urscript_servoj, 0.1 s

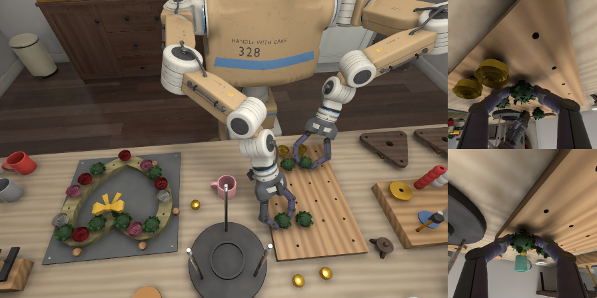R joints 95 4 -107 59 -46 -6 27, 611 -48 45, 49 28 -83, -49 87 0, 31, tips 0 -23 145, 0 24 146. L joints 107 20 -117 118 -46 -27 55, 435 79 45, 45 -32 -83, 58 81 0, 31, tips 0 23 145, 0 -24 146. Torso joints 407. Base. Camera 827 -222 655, -62 6 -79, 11 99 -1
servoj([1.6570, 0.0768, -1.8608, 1.0305, -0.8030, -0.1027, 0.4734]) # right
rq_move(192) # right
set_thumb([0.000, -0.023, 0.145]) # right
set_index([0.000, 0.024, 0.146]) # right
servoj([1.8651, 0.3536, -2.0462, 2.0560, -0.7994, -0.4794, 0.9585]) # left
rq_move(193) # left
set_thumb([0.000, 0.023, 0.145]) # left
set_index([0.000, -0.024, 0.146]) # left
set_torso([0.407])
set_base([0.000, 0.000, 0.0000])

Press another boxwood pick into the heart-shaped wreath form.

servoj([1.6644, 0.0777, -1.8570, 1.0340, -0.8105, -0.1006, 0.4762]) # right
rq_move(222) # right
set_thumb([0.000, 0.007, 0.131]) # right
set_index([0.000, -0.020, 0.121]) # right
servoj([1.8736, 0.3547, -2.0417, 2.0609, -0.8063, -0.4729, 0.9659]) # left
rq_move(224) # left
set_thumb([0.000, -0.006, 0.131]) # left
set_index([0.000, 0.020, 0.122]) # left
set_base([0.000, 0.000, 0.0002])
